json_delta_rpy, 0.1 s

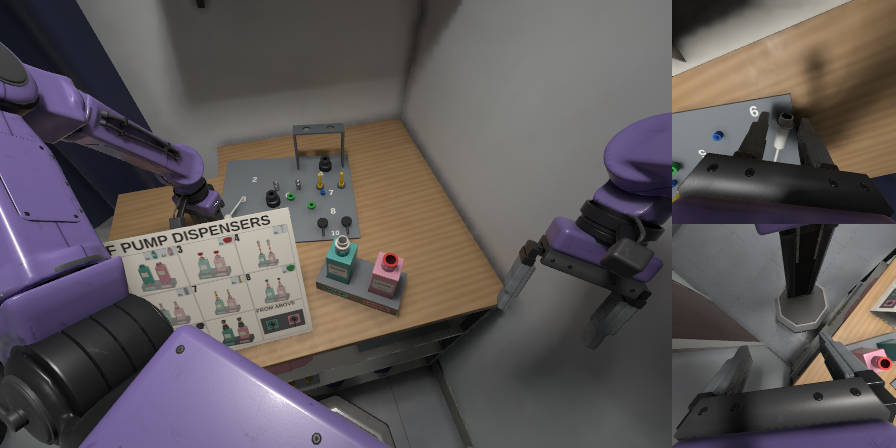R 362 -145 312, -48 0 -88, 0 100 0, 94. L 370 526 66, 0 0 -100, -21 98 0, 42. Base. Head 28 54. Camera 116 35 700, 52 27 -81, 46 -89 0

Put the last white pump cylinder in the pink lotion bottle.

{"left": {"position": {"x": -0.7, "y": 1.5, "z": -5.3}, "rotation": {"roll": 0.1, "pitch": -0.2, "yaw": -0.3}}}
